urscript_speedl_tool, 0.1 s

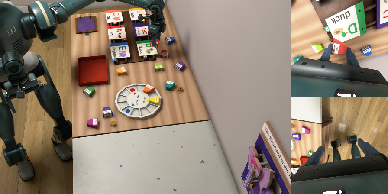R -453 946 843, 0 100 0, -85 0 -52, 110. L 55 1073 1398, -1 100 1, 43 0 90, 44. Base. Camera 1173, 0 73 68, 100 0 0

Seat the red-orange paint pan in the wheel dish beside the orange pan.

speedl(in_tool([0.000, 0.000, 0.000, 0.00, 0.00, 0.00]), a=5) # right
rq_move(0) # right
speedl(in_tool([0.000, -0.043, 0.000, 0.00, 0.00, 0.44]), a=5) # left
rq_move(161) # left
set_base([0.000, 0.000, 0.00])
